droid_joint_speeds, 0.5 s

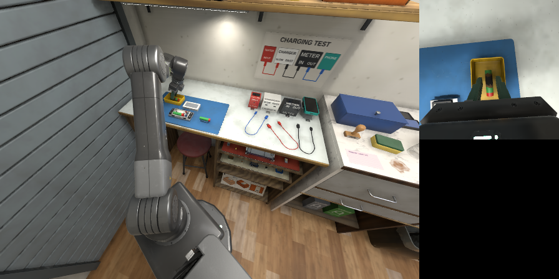R joints 40 60 43 23 69 -73, 625 -442 48, 35 18 -92, 45 -89 0, 30. Torso joints 428. Base. Camera -114 -55 602, 44 -43 -79, -70 -72 0

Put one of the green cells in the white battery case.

[0.18, -0.32, 0.39, 0.02, 0.00, -0.17, 0.70, 0.000, 0.000, 0.000, 0.000]
